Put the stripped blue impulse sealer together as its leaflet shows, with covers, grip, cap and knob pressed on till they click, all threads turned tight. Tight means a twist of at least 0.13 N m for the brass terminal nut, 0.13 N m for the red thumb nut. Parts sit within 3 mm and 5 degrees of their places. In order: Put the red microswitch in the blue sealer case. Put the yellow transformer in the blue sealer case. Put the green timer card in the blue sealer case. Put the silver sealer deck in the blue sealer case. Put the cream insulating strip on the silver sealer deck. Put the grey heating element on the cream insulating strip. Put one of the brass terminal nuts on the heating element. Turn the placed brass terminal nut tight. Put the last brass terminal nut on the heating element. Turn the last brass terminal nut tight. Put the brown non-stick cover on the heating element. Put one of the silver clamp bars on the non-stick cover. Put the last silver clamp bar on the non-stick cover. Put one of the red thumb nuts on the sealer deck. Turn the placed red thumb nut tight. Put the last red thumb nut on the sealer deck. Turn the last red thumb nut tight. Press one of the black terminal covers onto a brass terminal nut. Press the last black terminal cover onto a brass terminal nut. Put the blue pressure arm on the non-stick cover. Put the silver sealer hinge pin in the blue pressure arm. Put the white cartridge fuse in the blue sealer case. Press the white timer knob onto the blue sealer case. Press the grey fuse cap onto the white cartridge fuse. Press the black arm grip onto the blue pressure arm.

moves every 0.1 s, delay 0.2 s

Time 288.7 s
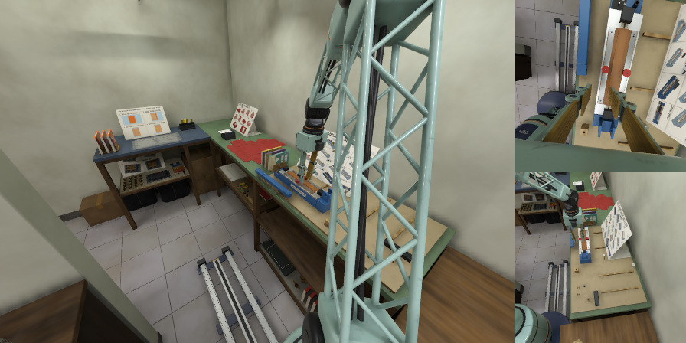C532 R558623440501600499585500553046e545465349

R454510531
R456514530502498502500
R458519529
R466522524
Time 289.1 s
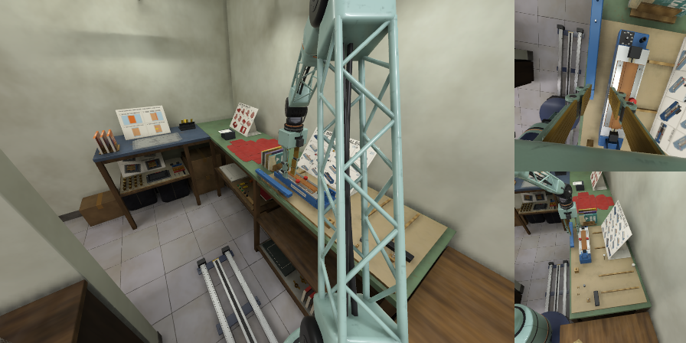C532 R539625452501600498584500555046e536471358

R474523518
R485520511
R492515505
R498510501
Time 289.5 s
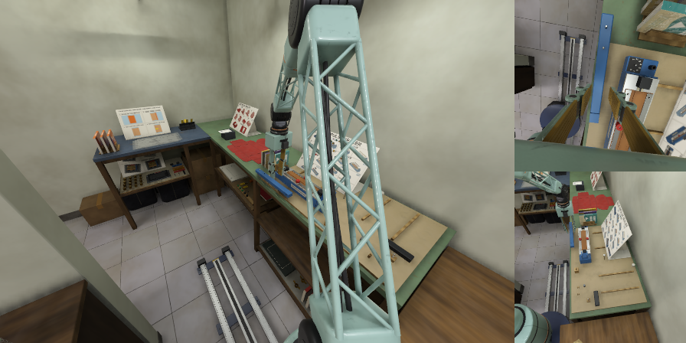C532 R526632461501600499583500556046e529478369

R500506500
R500503500
hold
hold
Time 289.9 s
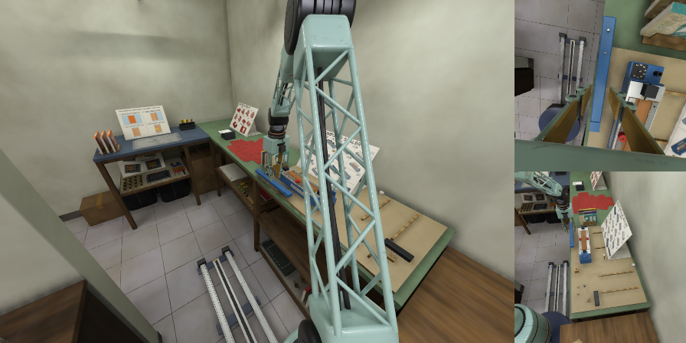C532 R523638463500600500583500556046e528480371

hold
hold
R500506501500499500500
R499512502
R499516502
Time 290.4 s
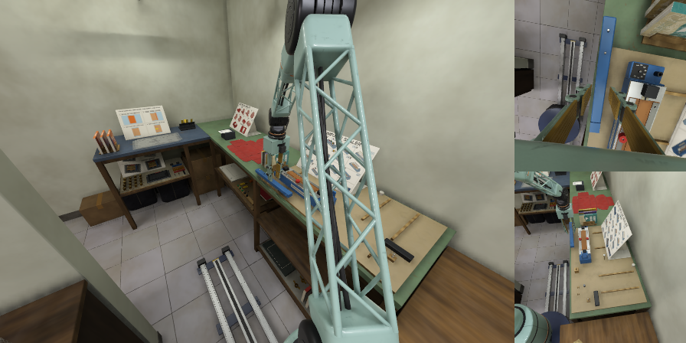C532 R523638463500600500583500556046e529480371

R499514501
R500511500
R500508500
hold
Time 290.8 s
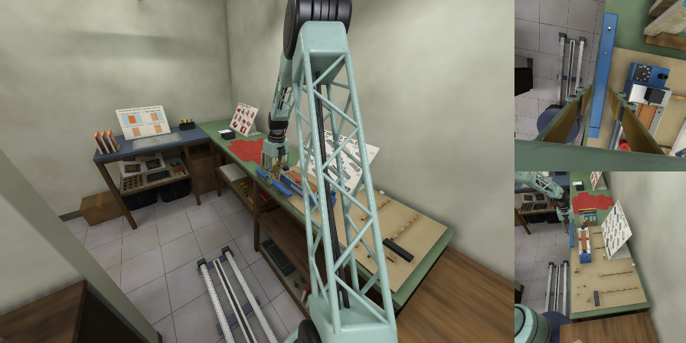C532 R522644464500600500583500556046e528483374

R500501500
hold
R500500500500500500476
hold
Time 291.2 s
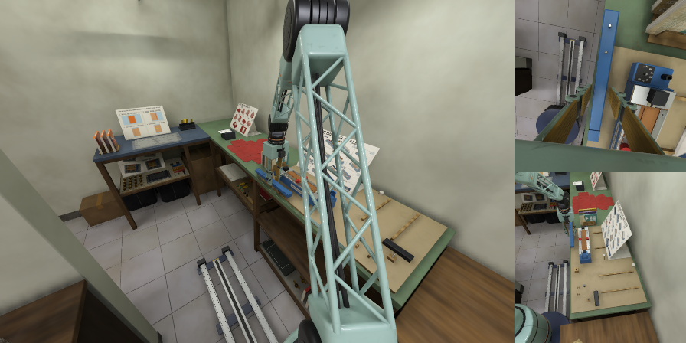C532 R522646464500600500583500556046e528484375

hold
hold
hold
hold
hold
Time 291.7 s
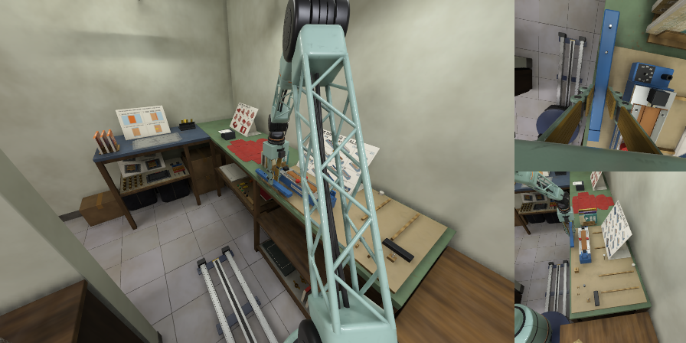C532 R522646464499600500583501556032e528484375

hold
R500492500
R501482500
R504469498
R509462496
R521460490500501500500
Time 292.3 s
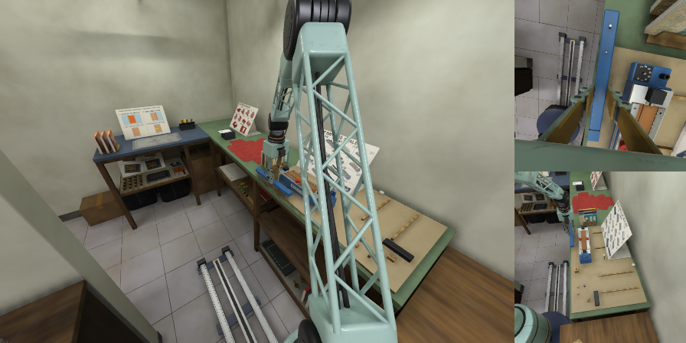C532 R522643464500600500583500556031e528482373

R532463485
R540471481
R544476480499502500500
R546481479
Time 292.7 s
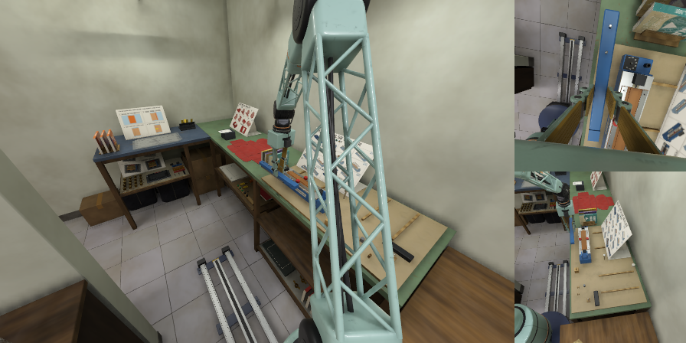C532 R530628460500600501583500556031e533474364

R547484479499502499500
R547489479
R545492479499501499500
R539496482499501499500
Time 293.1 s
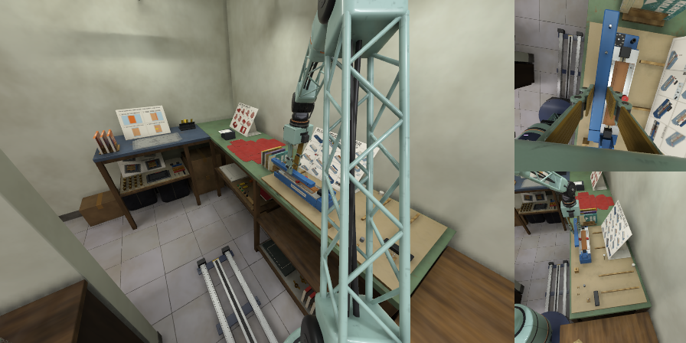C532 R549619452499600501584501554031e542468354

R532500485499502499500
R521503491
R512504495
R506504498
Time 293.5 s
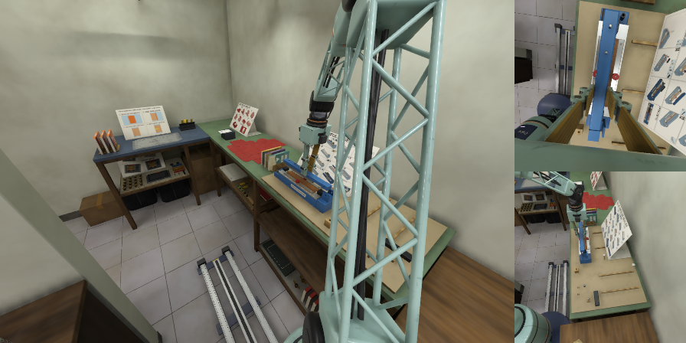C532 R563618445498600500585501553031e549465349

R503503499
hold
hold
hold
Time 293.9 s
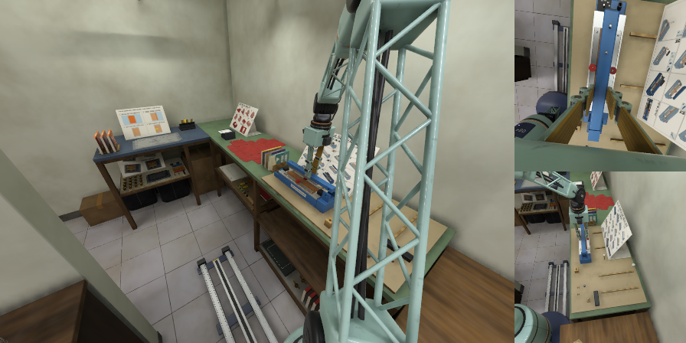C532 R568620443499600500585501552031e551466349

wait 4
R500502500501500500500
R500505500
R500508500501500500500
R500507500
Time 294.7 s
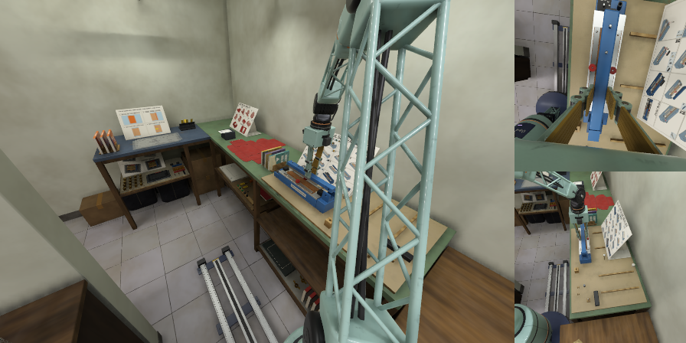C532 R568620443500600500585500552031e551466349

R500507500
R500506500
R500507500
R500507500
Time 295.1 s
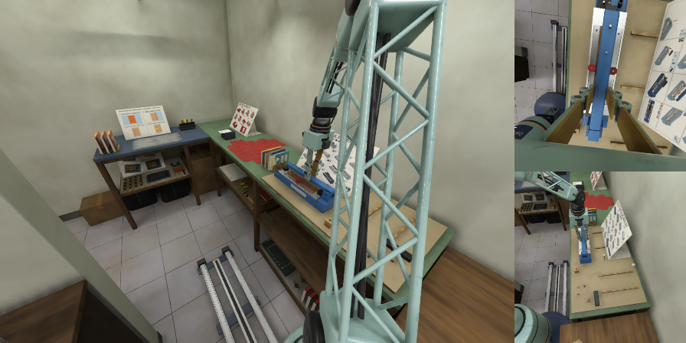C532 R568623443500600501585500552031e551466351

R500507500
R500506500
R500503500
hold
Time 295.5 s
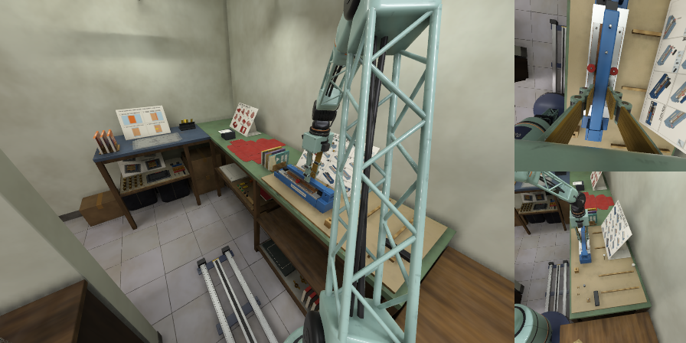C532 R568627443500600500585500552031e551468352

hold
R500500499500500500510
R500500499500500500507
R500500500
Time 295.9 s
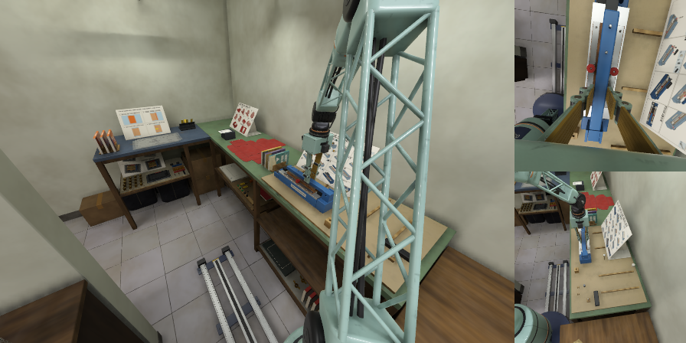C532 R568628443500600501585500552031e551468353

hold
hold
hold
hold
R500491500
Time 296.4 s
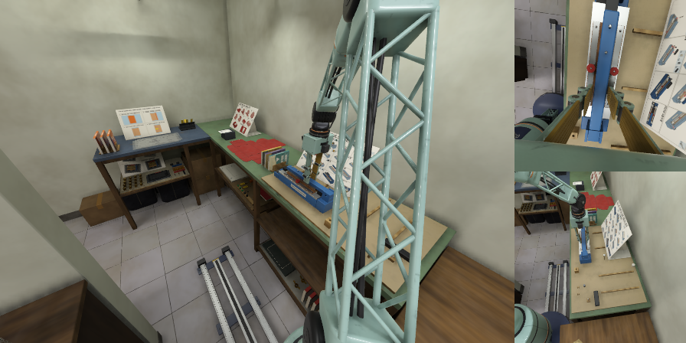C532 R569628443500600500585500552039e551468353

R500482500
R502479499501499501500
R506484499502499503500
R514490498505497507500
R521493496508496510494
